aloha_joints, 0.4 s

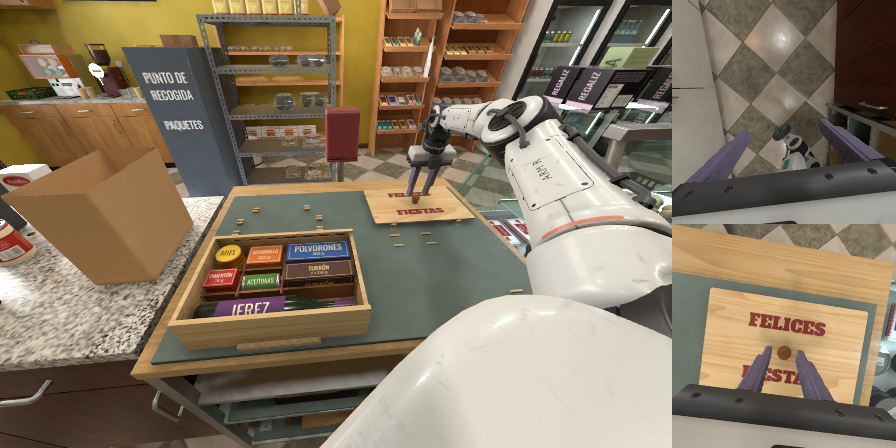R joints -67 124 19 30 -38 70 -5, 481 -719 76, 14 -10 -98, -57 -82 0, 45. L joints 116 118 -99 132 -89 108 -104, 216 466 94, 0 0 -100, 87 -50 0, 128. Torso joints 371. Base. Head -40 38. Camera 136 -56 473, 60 -51 -62, -64 -77 0
[2.020, 2.055, -1.725, 2.311, -1.554, 1.890, -1.816, 1.00, -1.164, 2.169, 0.340, 0.518, -0.663, 1.214, -0.086, 0.35, 0.371, 0.000, 0.000, 0.000, -0.697, 0.664]

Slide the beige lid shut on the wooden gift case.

[2.017, 2.059, -1.733, 2.313, -1.562, 1.881, -1.819, 1.00, -1.186, 2.239, 0.026, 0.535, -0.309, 1.125, -0.170, 0.35, 0.374, 0.000, 0.000, 0.000, -0.697, 0.664]
